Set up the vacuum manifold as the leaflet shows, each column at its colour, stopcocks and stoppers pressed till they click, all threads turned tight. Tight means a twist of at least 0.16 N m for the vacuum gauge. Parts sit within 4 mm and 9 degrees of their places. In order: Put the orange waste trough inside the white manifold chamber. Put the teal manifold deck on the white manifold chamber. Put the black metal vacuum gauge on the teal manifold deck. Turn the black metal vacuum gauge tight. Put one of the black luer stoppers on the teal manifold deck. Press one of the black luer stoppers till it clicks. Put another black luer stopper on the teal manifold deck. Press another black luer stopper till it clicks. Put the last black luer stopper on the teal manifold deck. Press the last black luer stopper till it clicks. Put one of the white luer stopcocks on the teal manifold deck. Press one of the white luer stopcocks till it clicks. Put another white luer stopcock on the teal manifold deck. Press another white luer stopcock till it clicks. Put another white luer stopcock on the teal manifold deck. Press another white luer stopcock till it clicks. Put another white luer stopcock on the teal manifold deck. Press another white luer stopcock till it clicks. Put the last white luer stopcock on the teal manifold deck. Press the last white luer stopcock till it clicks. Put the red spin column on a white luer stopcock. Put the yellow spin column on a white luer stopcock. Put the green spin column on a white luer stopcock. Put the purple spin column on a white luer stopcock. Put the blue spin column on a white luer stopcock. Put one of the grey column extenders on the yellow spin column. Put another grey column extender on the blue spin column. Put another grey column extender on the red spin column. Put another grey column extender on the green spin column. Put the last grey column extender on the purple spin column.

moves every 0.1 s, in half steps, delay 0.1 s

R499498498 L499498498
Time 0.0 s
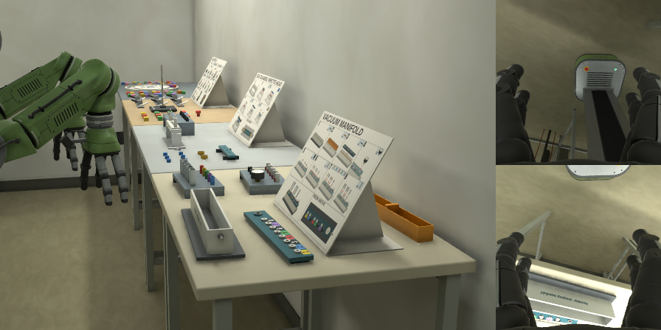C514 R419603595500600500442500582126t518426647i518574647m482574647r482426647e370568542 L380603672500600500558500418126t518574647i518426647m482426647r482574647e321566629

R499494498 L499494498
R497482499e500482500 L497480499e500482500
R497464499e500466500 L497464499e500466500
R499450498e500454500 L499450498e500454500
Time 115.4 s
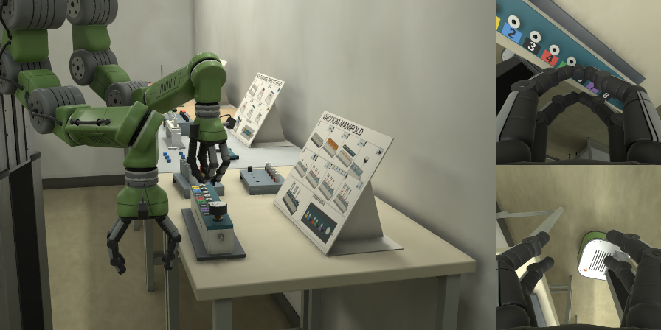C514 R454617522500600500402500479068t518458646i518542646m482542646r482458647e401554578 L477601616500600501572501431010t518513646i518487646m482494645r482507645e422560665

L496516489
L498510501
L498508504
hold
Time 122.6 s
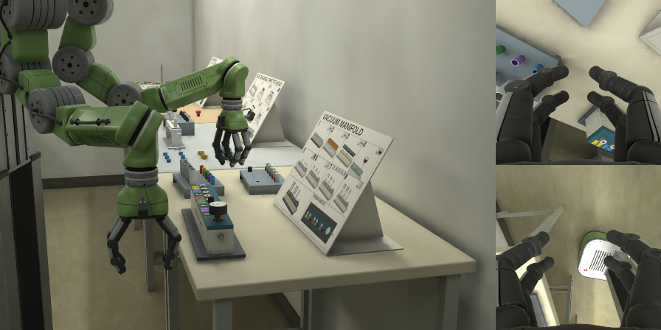C514 R454617523500600500402500479068t518458646i518542646m482542646r482458647e401554578 L490609698500600499571500430024t518520646i518480647m482480646r482520646e415564693

L519508603
L519508603
L519508603
L519510598
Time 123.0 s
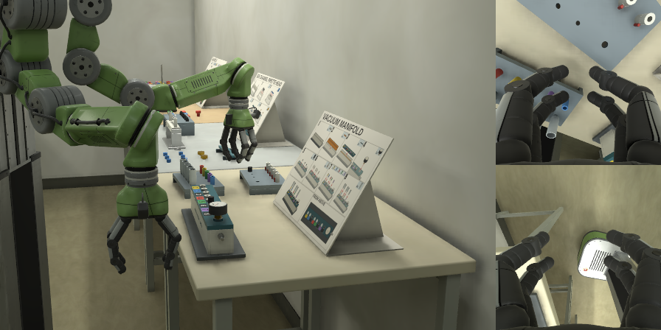C514 R454617523500600500402500479068t518458646i518542646m482542646r482458647e401554578 L494611720500600500571500430024t518520646i518480647m482480646r482520646e421562700

L520512595
L516518581
L510528559
L506532534
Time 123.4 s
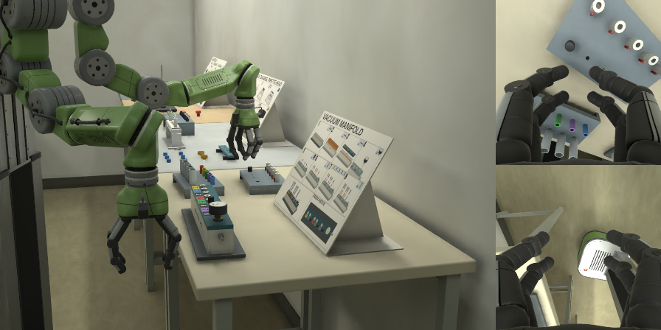C514 R454617523500600500402500479068t518458646i518542646m482542646r482458647e401554578 L498614741499600499571500430024t518520646i518480647m482480646r482520646e429560708

L502526511
L498514501
hold
hold
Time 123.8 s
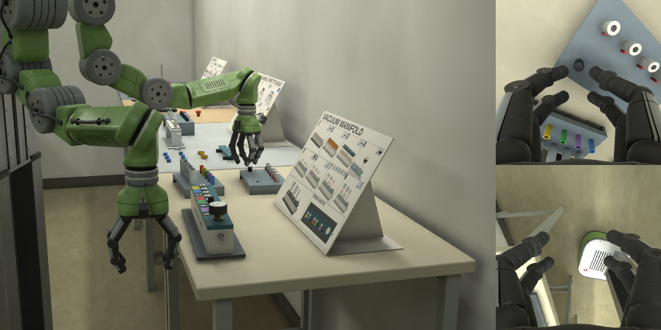C514 R454616523500600500402500479068t518458646i518542646m482542646r482458647e401554578 L499620745500600500571500430024t518520646i518480647m482480646r482520646e430561710

L499500498
hold
L497504499
L497514499
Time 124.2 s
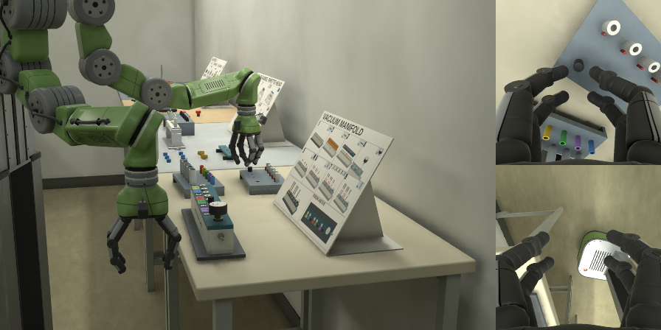C514 R454617523500600500402500479068t518458646i518542646m482542646r482458647e401554578 L499620745500600500571500430024t518520646i518480647m482480646r482520646e430561710

L497522499
L497522499
L497518499
L500514500
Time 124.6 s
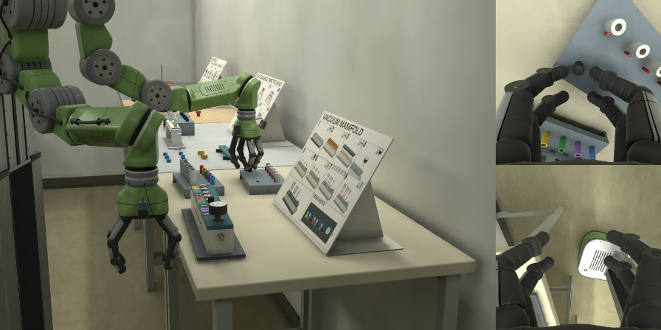C514 R454617523500600500402500479068t518458646i518542646m482542646r482458647e401554578 L499624745500600500571500430024t518520646i518480647m482480646r482520646e430562710

L500508500
L498502501
hold
hold
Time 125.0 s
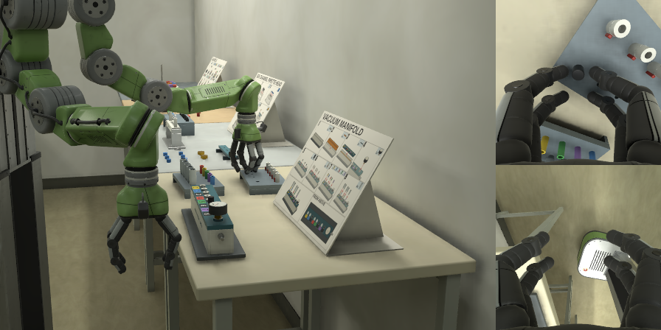C514 R454617523500600500402500479068t518458646i518542646m482542646r482458647e401554578 L499626745500600500571500430024t518520646i518480647m482480646r482520646e430563710

hold
Lt500495500i500505500m500505500r500495500
Lt500490500m500509500r500490500
Lt500496500i500505500m500504500r500495500
Lt500495500i500505500m500505500r500495500
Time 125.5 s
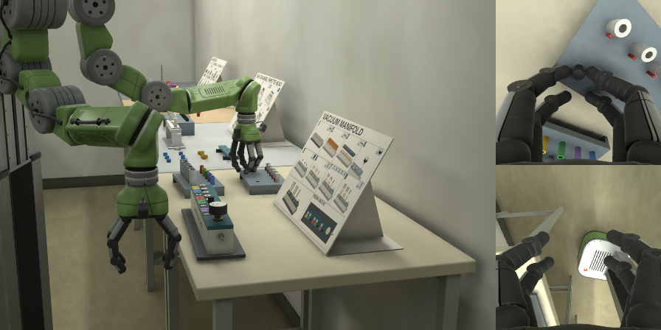C514 R454617523500600500402500479068t518458646i518542646m482542646r482458647e401554578 L499626745500600500571500430014t518514647i518484647m482485646r482515647e430563710

Lt500499500i500502500m500501500
Lt500494498i500506498m500506498r500494498
Lt500493497i500509496m500508496r500491496
hold
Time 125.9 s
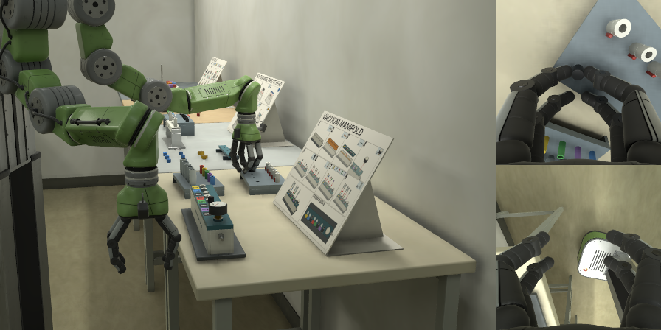C514 R454617523500600500402500479068t518458646i518542646m482542646r482458647e401554578 L499626745500600500571500430011t518513647i518485647m482489646r482510646e430563710

L497494499t500493497i500510496m500506498
L497488499r500497499
L497480499m500503500
L498470501
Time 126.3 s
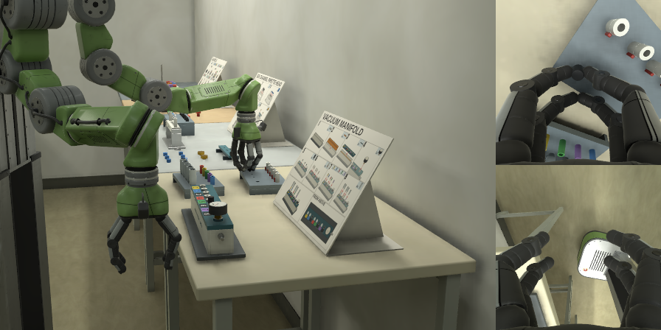C514 R454617523500600500402500479068t518458646i518542646m482542646r482458647e401554578 L499625745500600500571500430010t518512646i518486646m482493644r482507644e430563710

L496462489
L491456470
L483460445
L477472418
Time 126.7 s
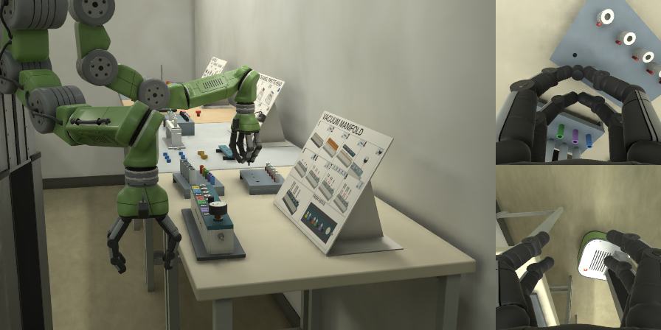C514 R454616523500600500402500479068t518458646i518542646m482542646r482458647e401554578 L498617741500600500571500430010t518512646i518486646m482493644r482507644e429562709

L472480403
L471482396
L471484396
L471486396
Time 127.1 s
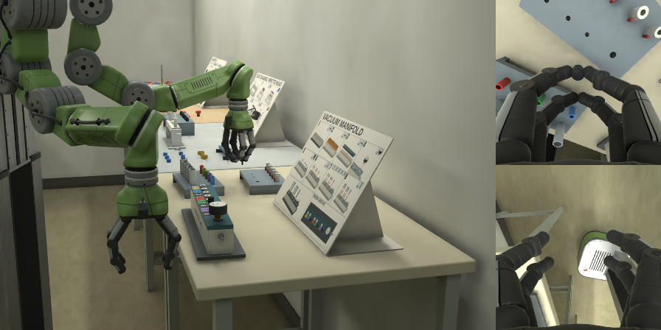C514 R454617523500600500402500479068t518458646i518542646m482542646r482458647e401554578 L493612720501600501571500430010t518512646i518486646m482493644r482507644e420563700

L471486396
L472484398
L472484398
L471484396
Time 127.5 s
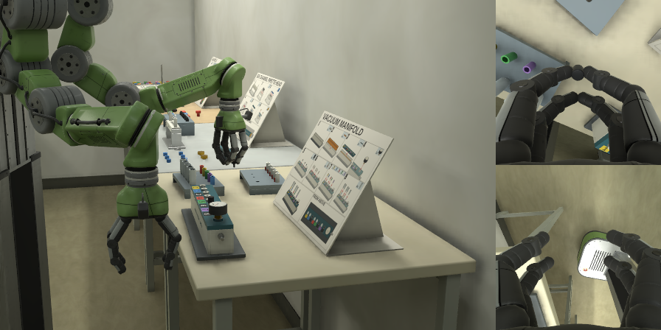C514 R454617523500600500402500479068t518458646i518542646m482542646r482458647e401554578 L487609698500600501571500430010t518512646i518486646m482493644r482507644e413564693

L471484396
L472486398
L472484398
L472484398
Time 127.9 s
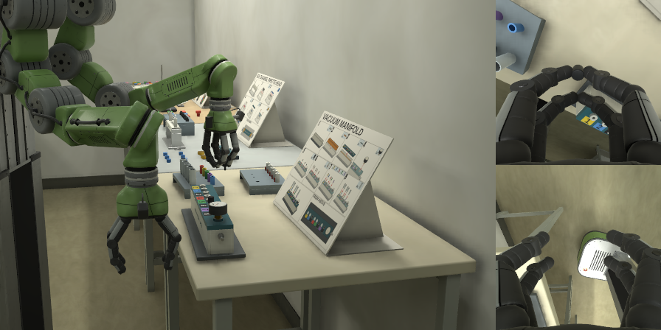C514 R454617523500600500402500479068t518458646i518542646m482542646r482458647e401554578 L481606675500600501571500430010t518512646i518486646m482493644r482507644e408564689

L472484398
L472484398
L471486401
L472486403
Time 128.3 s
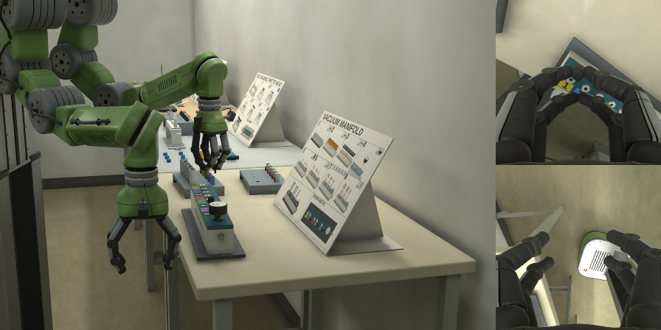C514 R454617523500600500402500479068t518458646i518542646m482542646r482458647e401554578 L476602653500600501571500430010t518512646i518486646m482493644r482507644e409563684

L476496417
L481514437
L487524463
L495518487
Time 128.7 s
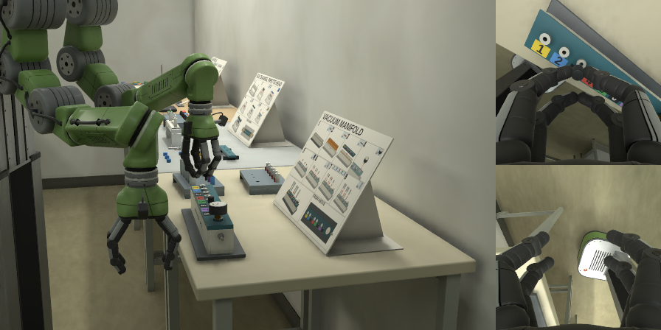C514 R454617522500600500402500479068t518458646i518542646m482542646r482458647e401554578 L471603636500600501571501430010t518512646i518486646m482493644r482507644e411564679

L497510499
L499506503
hold
L499500503
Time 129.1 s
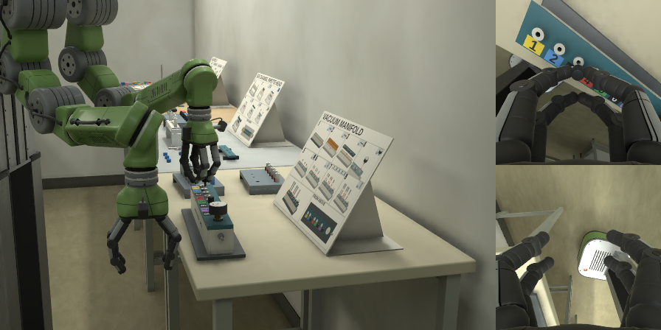C514 R454617523500600500402500479068t518458646i518542646m482542646r482458647e401554578 L471606635500600500572500430010t518512646i518486646m482493644r482507644e411566678

hold
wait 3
L498500504
hold
hold
